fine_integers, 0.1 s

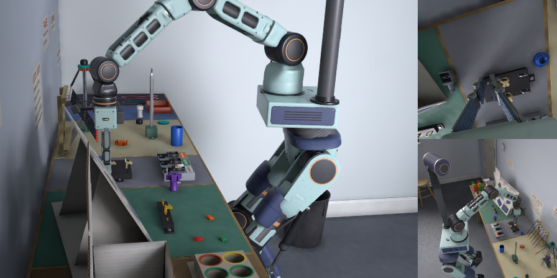R 573 275 777, -1 0 -100, 17 -99 0, 15. Base. Camera 346 1745 1322, -4 -95 -30, -100 3 4
57329,27546,77664,31292,2621,-91,1497,0,0,0

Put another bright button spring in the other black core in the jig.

57326,27547,77665,31296,2621,-95,2,-2,-3,0
